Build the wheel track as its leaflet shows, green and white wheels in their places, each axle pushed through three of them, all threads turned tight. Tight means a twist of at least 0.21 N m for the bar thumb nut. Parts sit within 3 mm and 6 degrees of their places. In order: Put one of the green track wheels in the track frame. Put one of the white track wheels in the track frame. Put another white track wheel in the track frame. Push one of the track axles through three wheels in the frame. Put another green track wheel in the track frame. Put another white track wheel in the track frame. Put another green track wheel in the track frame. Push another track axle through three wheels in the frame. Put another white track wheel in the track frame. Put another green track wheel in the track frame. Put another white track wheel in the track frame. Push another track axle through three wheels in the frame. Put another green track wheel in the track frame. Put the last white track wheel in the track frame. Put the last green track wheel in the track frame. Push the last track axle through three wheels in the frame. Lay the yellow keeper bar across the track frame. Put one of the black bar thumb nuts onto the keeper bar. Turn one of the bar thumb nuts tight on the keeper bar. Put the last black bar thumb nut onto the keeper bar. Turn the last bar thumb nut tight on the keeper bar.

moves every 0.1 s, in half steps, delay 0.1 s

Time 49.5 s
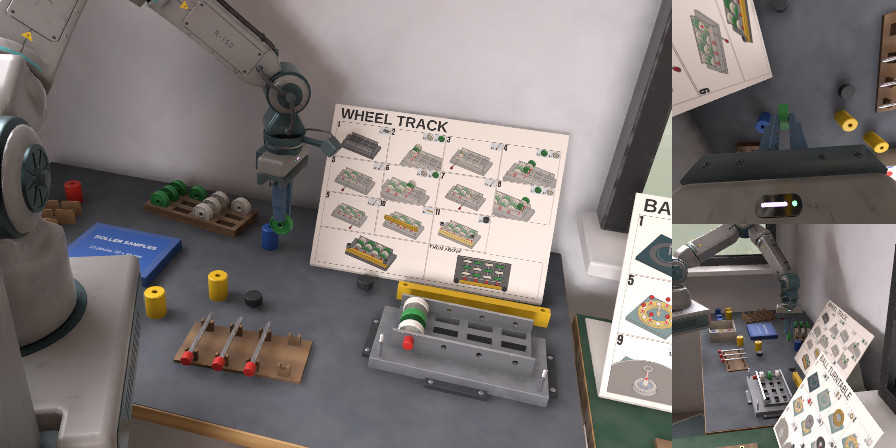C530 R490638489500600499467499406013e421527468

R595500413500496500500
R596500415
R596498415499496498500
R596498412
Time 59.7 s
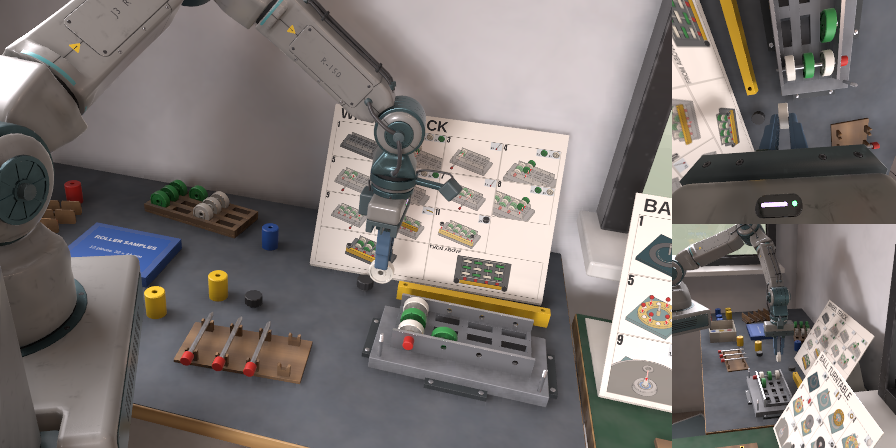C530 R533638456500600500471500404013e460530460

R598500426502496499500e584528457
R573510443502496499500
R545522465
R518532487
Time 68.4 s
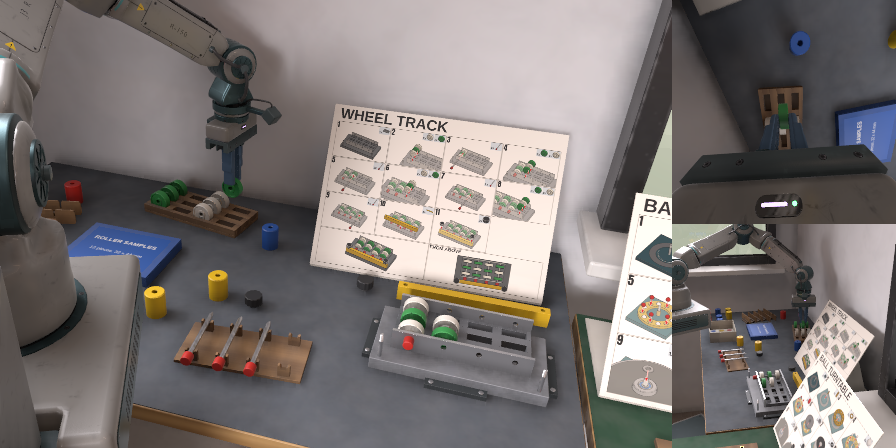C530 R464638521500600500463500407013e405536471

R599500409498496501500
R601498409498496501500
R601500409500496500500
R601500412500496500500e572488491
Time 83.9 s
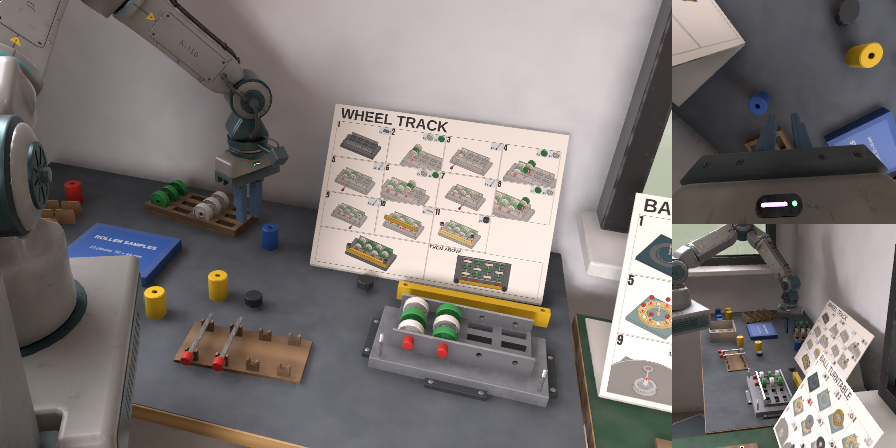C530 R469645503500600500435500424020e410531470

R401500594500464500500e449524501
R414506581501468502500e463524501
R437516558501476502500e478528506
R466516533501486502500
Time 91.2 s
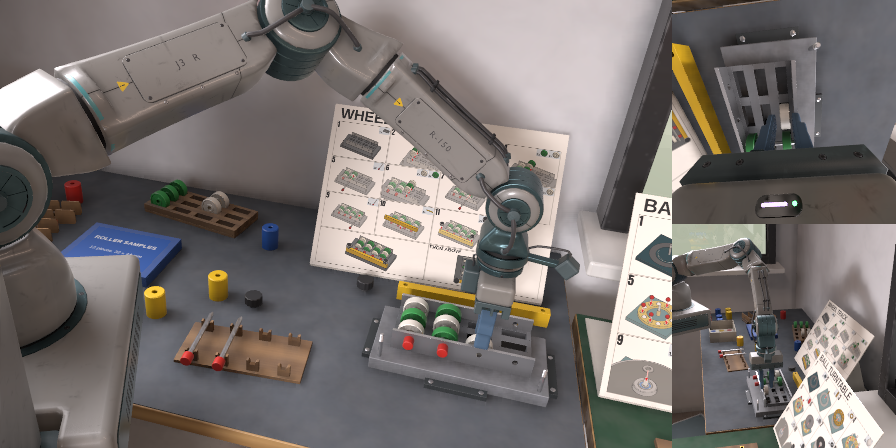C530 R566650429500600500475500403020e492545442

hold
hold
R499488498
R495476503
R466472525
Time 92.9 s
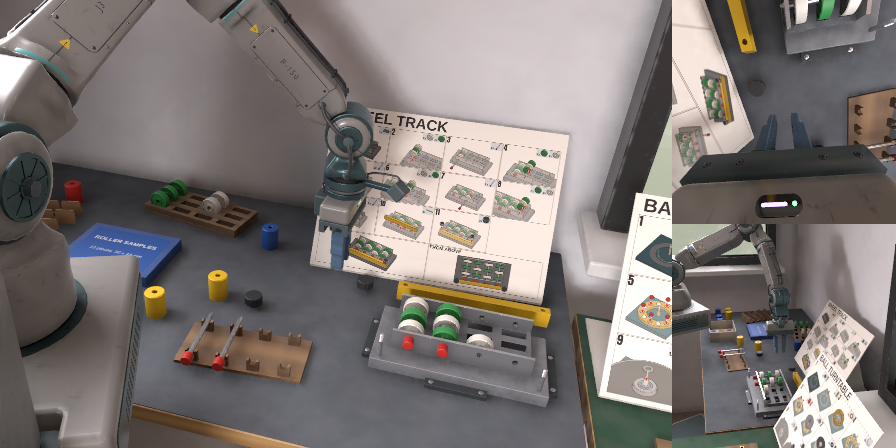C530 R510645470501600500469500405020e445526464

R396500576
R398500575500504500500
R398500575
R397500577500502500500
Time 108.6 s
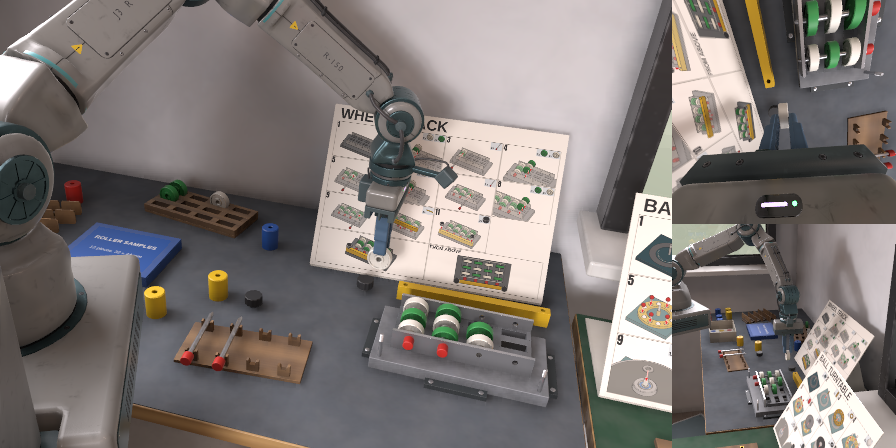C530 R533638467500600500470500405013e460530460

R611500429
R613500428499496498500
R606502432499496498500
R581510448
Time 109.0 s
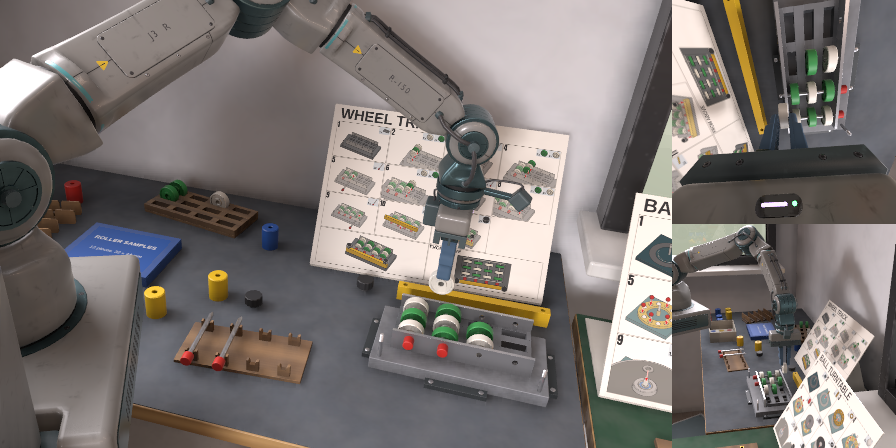C530 R557638451500600500473500404013e479537451

R550520467502498499500
R522530486
R508532498
R502522499
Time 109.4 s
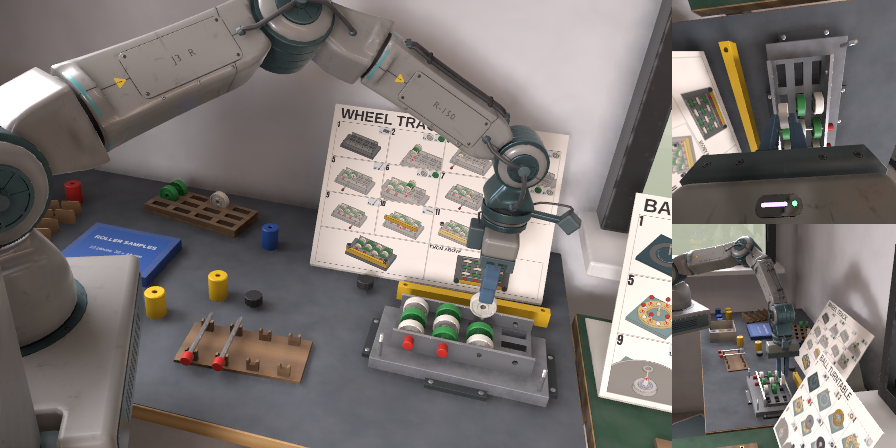C530 R569642443500600501475501403013e490545444

hold
hold
hold
hold
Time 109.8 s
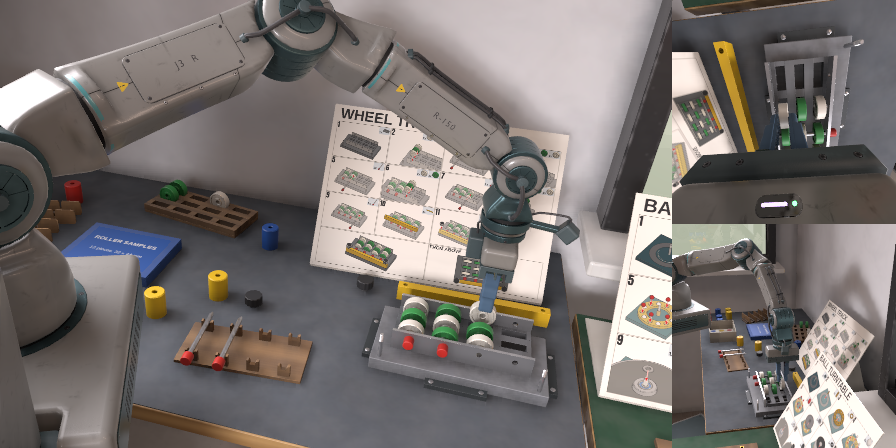C530 R569645443500600501475501403013e490546444

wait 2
R501502502
R501506502
R501510502e501516506
R500510500e500512504
R500510500
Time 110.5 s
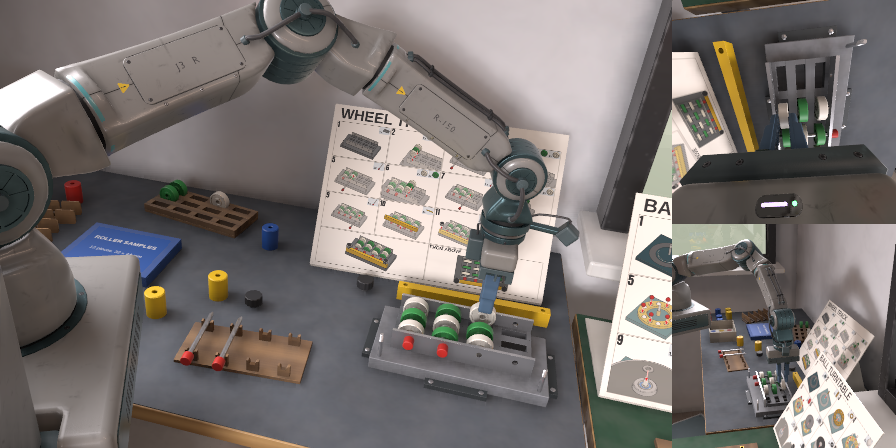C530 R569646444500600501475501403013e491548444

R500508500
hold
R500508500
hold
hold
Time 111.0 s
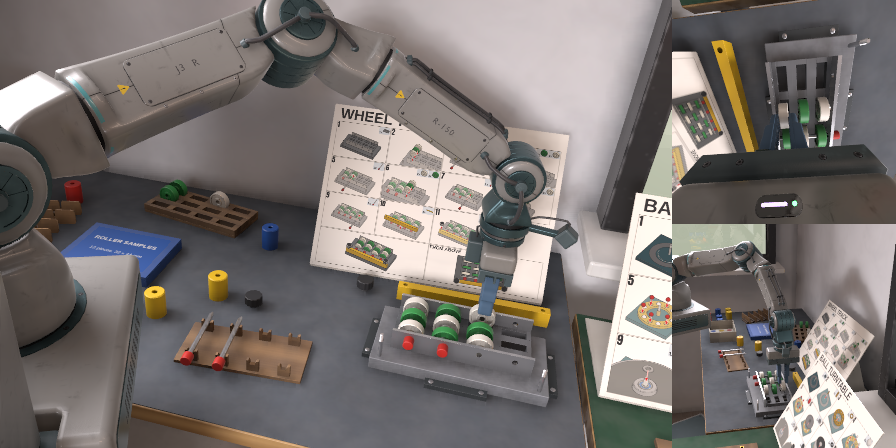C530 R569647444500600501475501403013e491548444

R500498500
R499490498
hold
R500494500
hold
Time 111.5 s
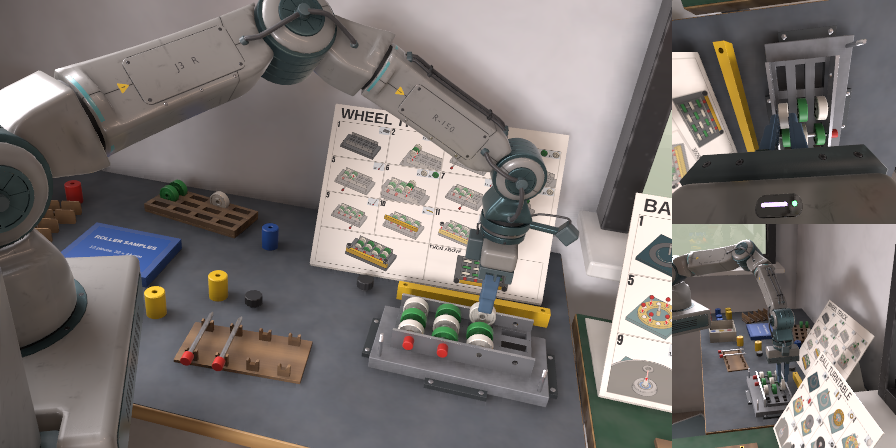C530 R569645444500600501475501403013e490547444

hold
R499498498
hold
hold
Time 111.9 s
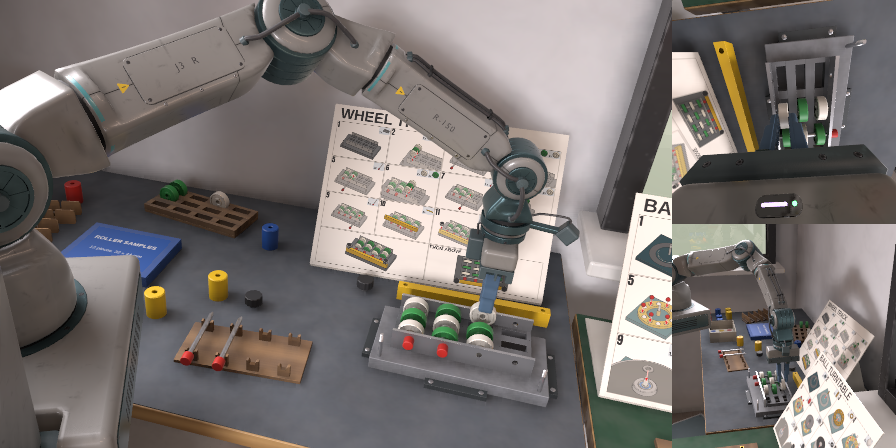C530 R569645444500600501475501403013e490547444

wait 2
R501500497
R501504497
R501508497
R500510500
R500510500
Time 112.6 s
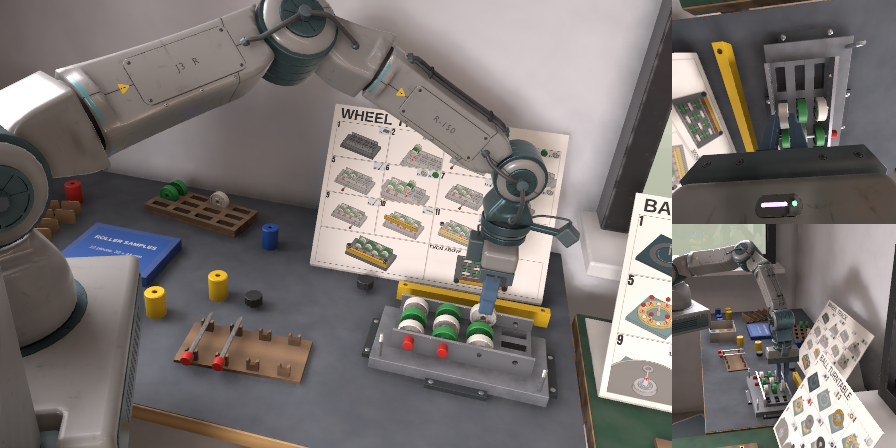C530 R570646443500600501475501403013e491548444

hold
R500502500
hold
hold
R500506500
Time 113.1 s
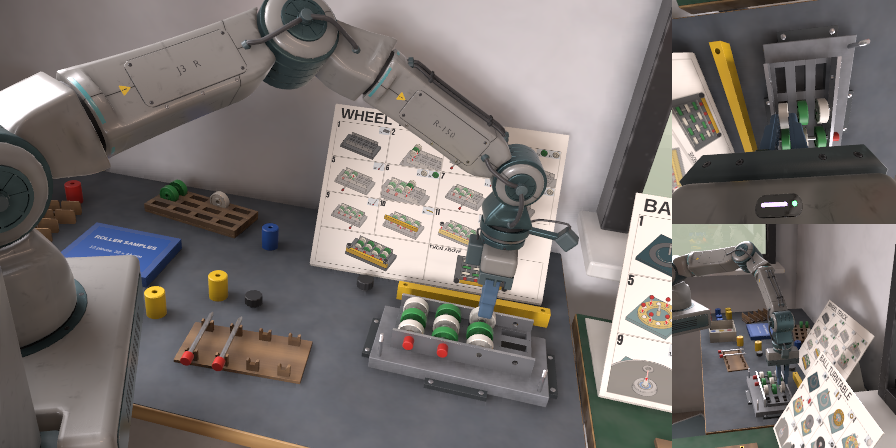C530 R570647443500600501475501403013e491549444

R500512500500500500510
R500510500500500500507
hold
hold
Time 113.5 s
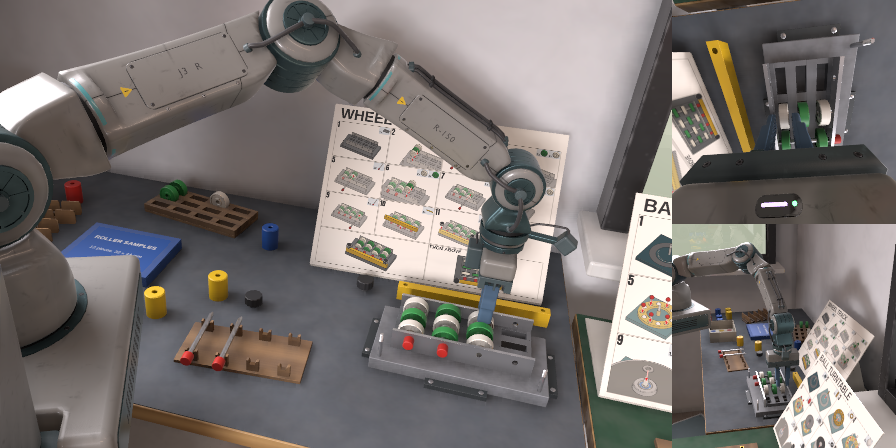C530 R570649443500600501475501403020e491550444

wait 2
R499488498
R491476496501502502500
R455476488500520507500
R413484476500538512500
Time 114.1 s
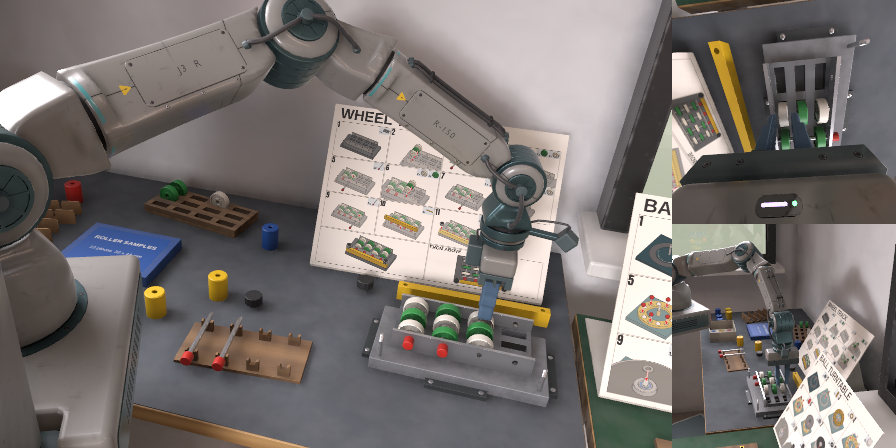C530 R569647443500600501474501403020e491548444

R384492468499550514500e448446530
R375496465498556515503
R372500464495556519500
R372500464495556519500
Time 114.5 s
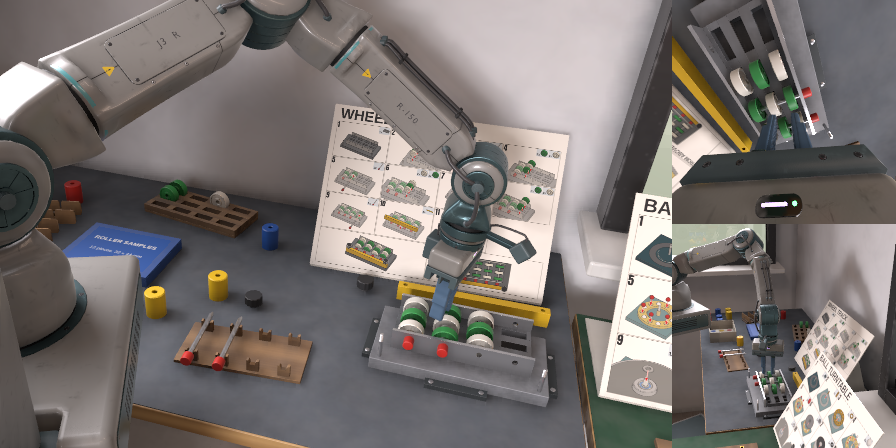C530 R547645437491600502444497417023e481537449

R372498464493556519500e455466518
R370498465491556520500e455472518
R371500467489556521500e460476515
R374500463488554519503e465480512
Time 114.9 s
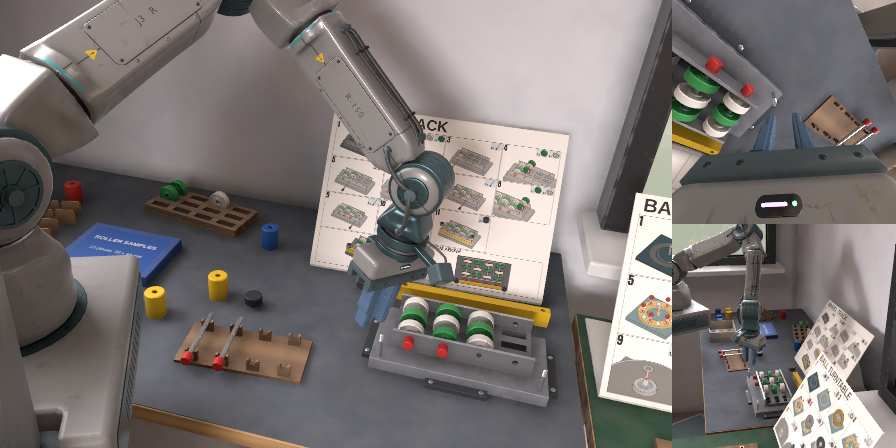C530 R520645430479598504417485446023e471529452

R374498463487554520500e465482512
R372498464485554521500e470486512
R372498464484554519500e471490511
R378500467484550519500e477496512
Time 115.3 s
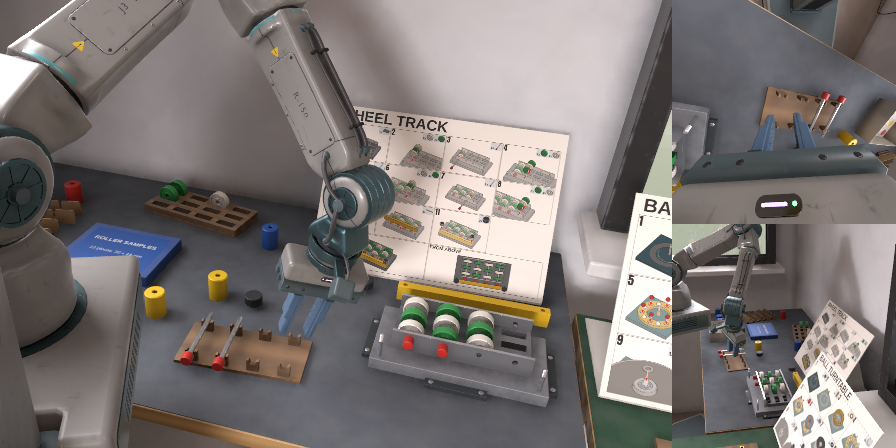C530 R493644422468595506406469485026e464524455

R410510476486536516500
R447520486492522510500
R477530493496510505500
R493534497
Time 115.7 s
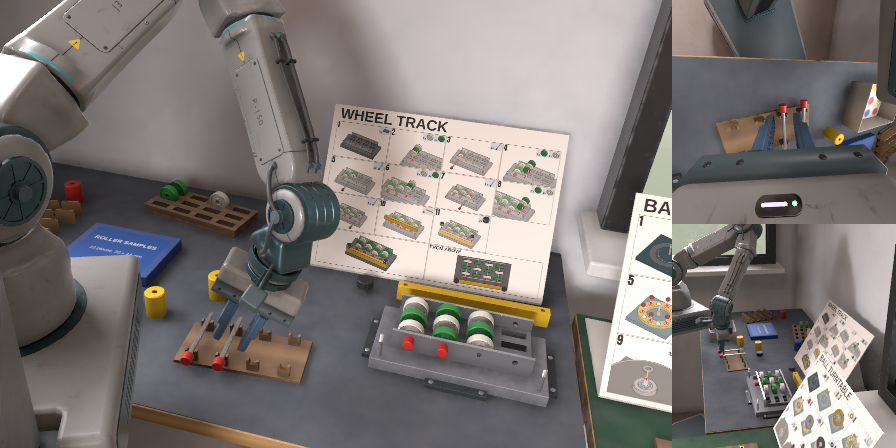C530 R474646417460592507410460514026e462525457

R499522498
R500508500
hold
hold
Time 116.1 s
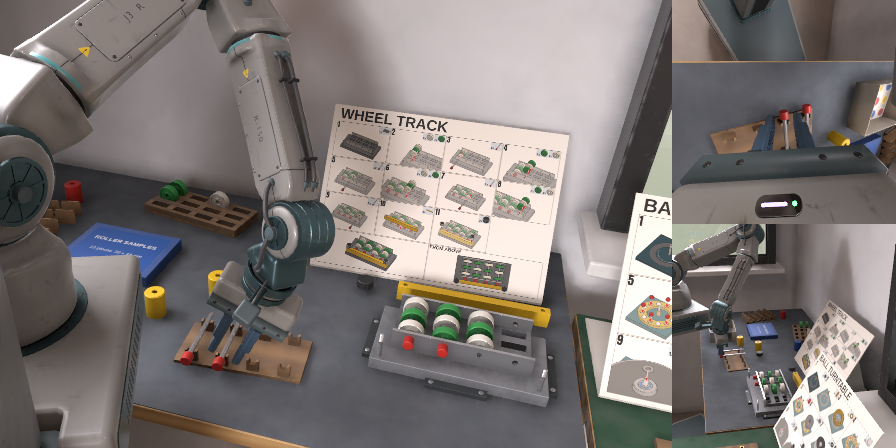C530 R473651416459591507410459515026e464529458

hold
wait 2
R494520501
R486538504
R483542503
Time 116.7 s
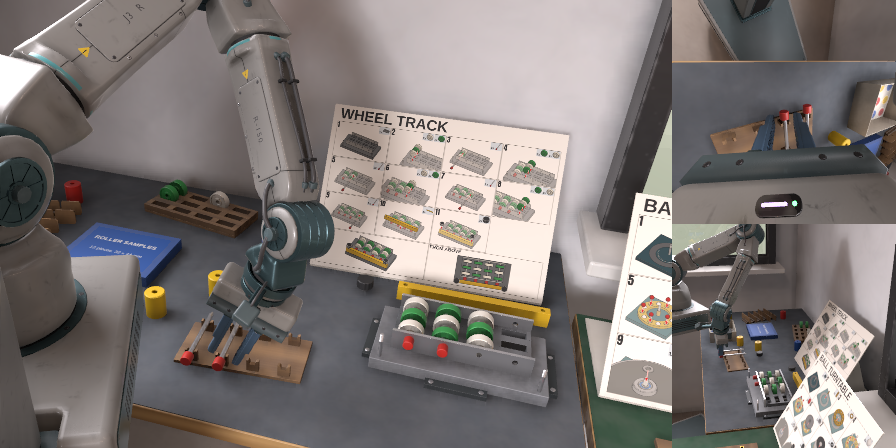C530 R472652416460591507410459515026e465530458

R485532502
R491518501
hold
hold
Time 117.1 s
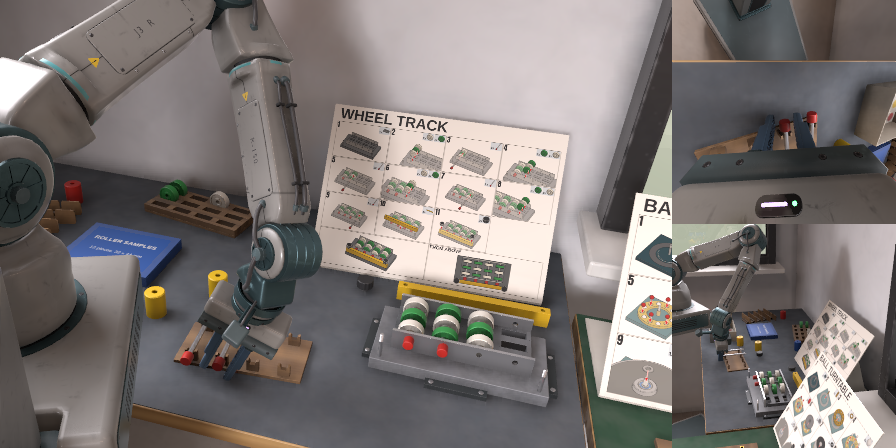C530 R469659417459591507410459515026e467536459

R500500500500500500481
hold
hold
hold
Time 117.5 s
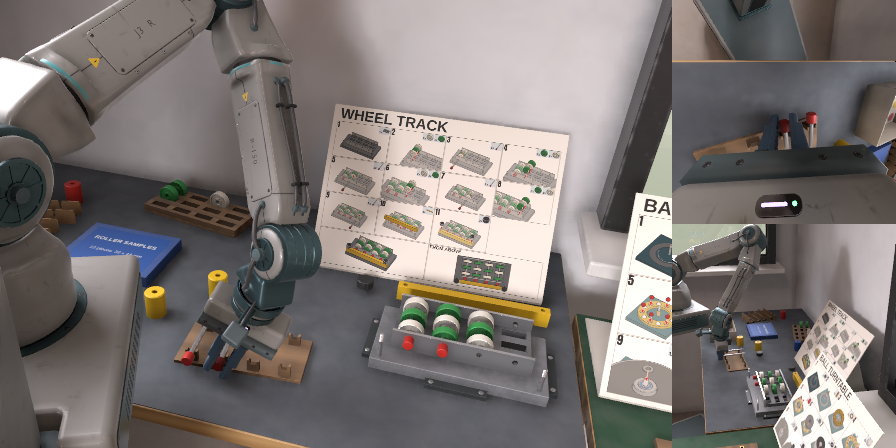C530 R469659417459591507410459515014e467536459

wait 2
R500486500
R500468500
R504438500e469446491
R516418499499502498500e460432485
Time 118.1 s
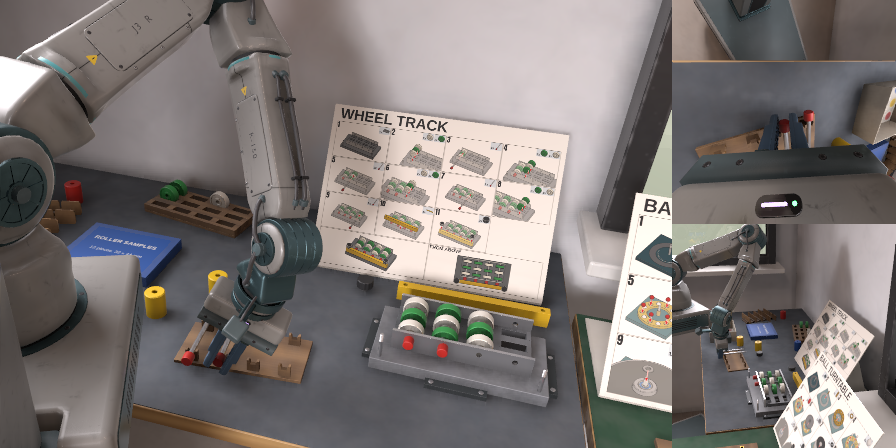C530 R470656417460591507410459515014e465533459

R553434498499502494500e478450483
R591466495498502489500e506484487
R617490496496502486500
R626498495495502484500
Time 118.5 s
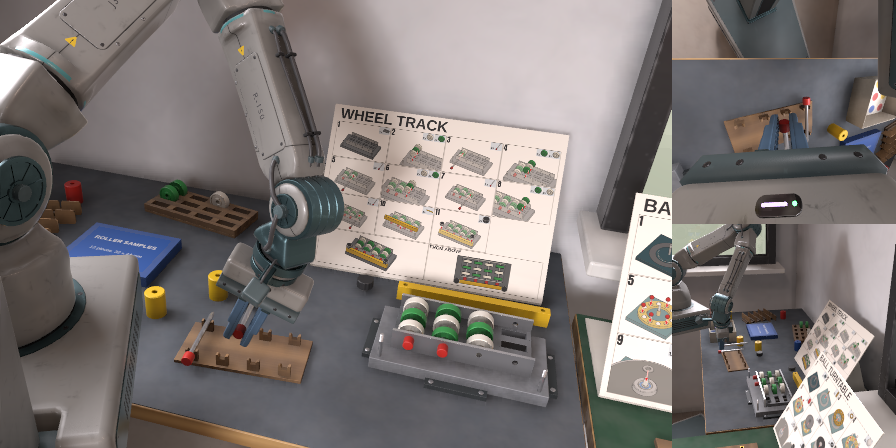C530 R480644417464593507408463517014e461524456

R629502496497504483500
R629502496498504482500
R629502496497504480500e540532492
R629500496496502482500e540536492
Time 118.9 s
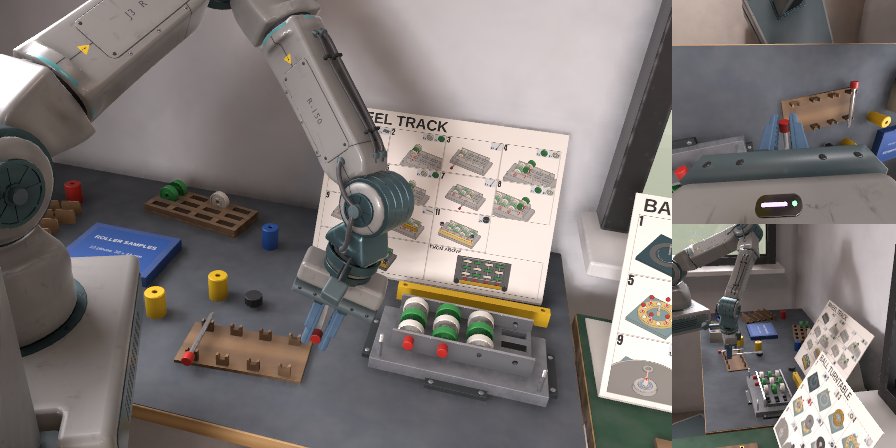C530 R507644416474597505405474520014e470528453

R627502497496502482500e543536485
R631502495498504482500e547538481
R631500495498504482500
R627500497498504482500
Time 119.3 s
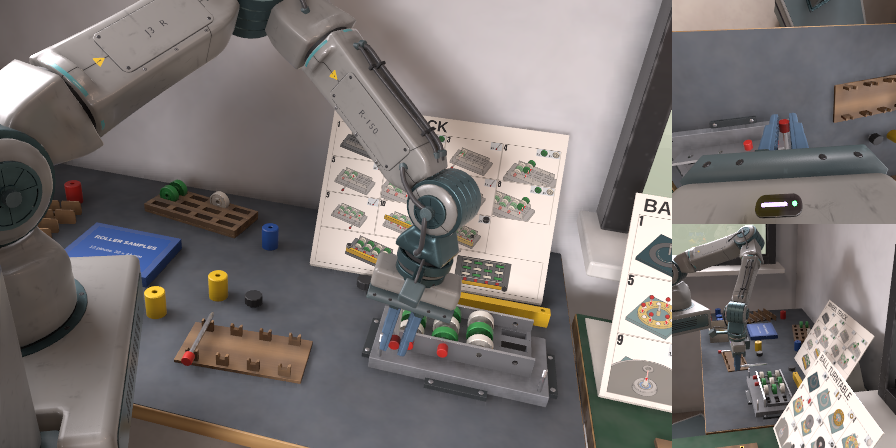C530 R534644415487599502403486522014e479537451

R618504497498504482500
R603506495499502484500
R562506497
R522502501500500496500
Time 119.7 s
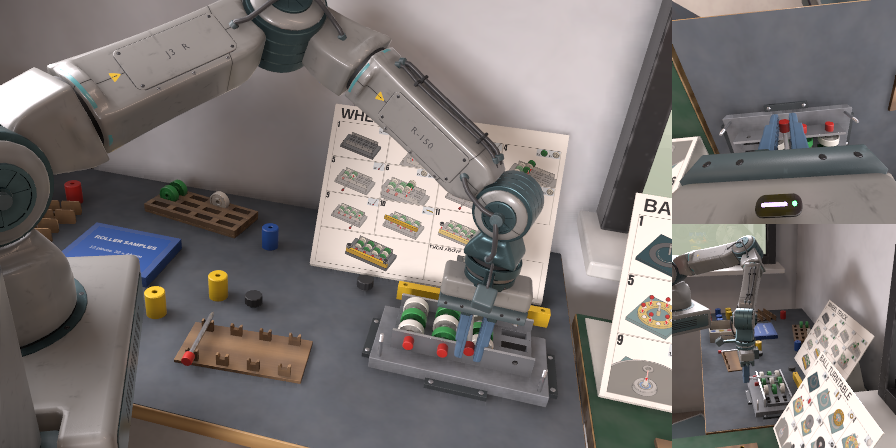C530 R559644414498600501403498525014e489545445

hold
hold
hold
hold
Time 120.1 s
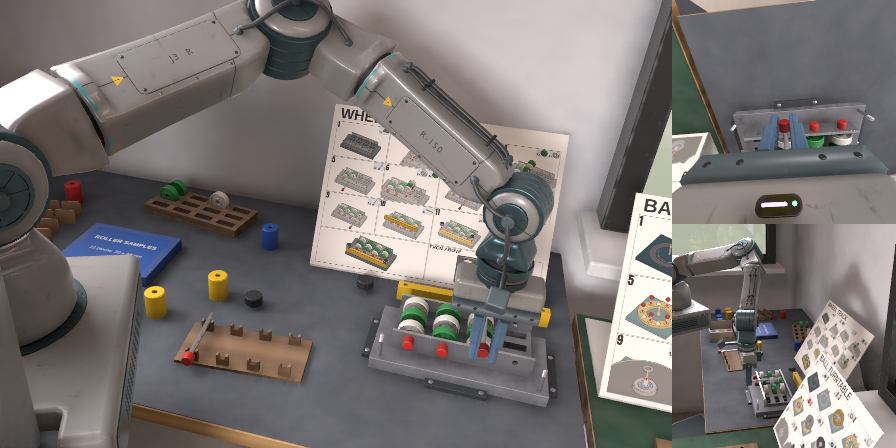C530 R562645414500600500403500525014e490546444

R500500500
hold
hold
hold
R490502464e505498492
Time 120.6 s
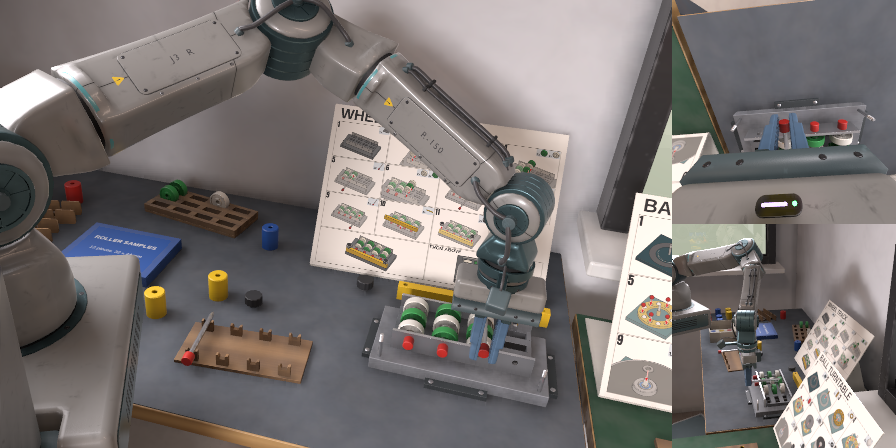C530 R562645414500600500403500525014e490546444

R482504429e513492480
R478504415502502499500e518488472
R479508424
R485520448
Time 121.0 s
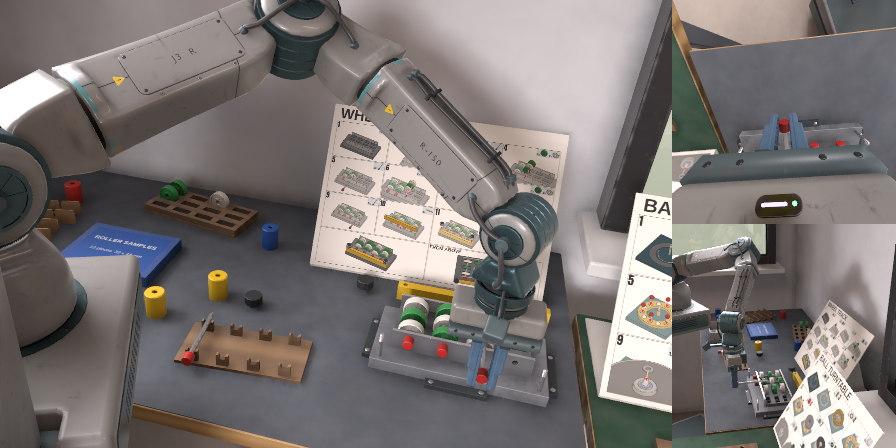C530 R558646400500600501403500525014e492544441

R493530474
R498538492
R500538500
R501528506
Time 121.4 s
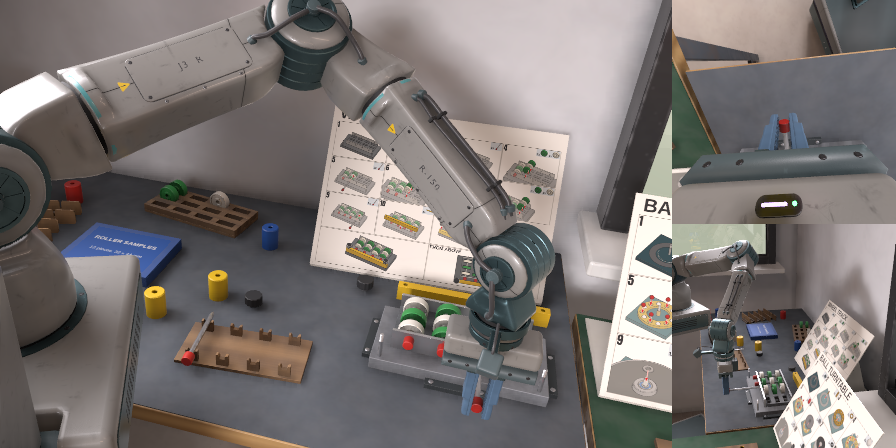C530 R557652395500600501403500525014e495546437

R503514512
R504504514
R504500514
R502500511
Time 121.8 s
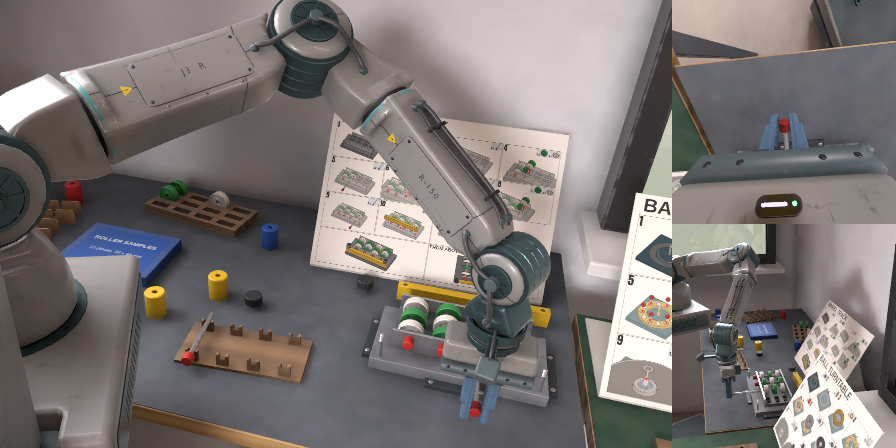C530 R557655397500600501403500525014e496549438

hold
hold
hold
R505498520
R511498540
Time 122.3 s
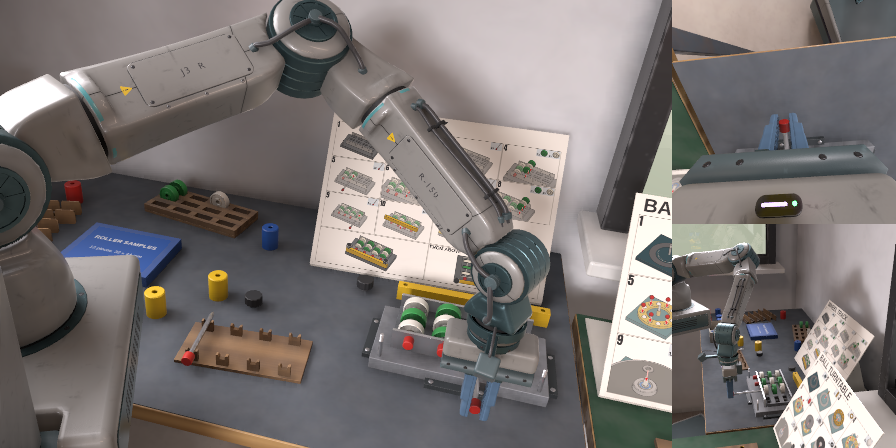C530 R558655398500600501403500525014e496549438

R513500551
R513500551e486514523
R513498551
R513500551
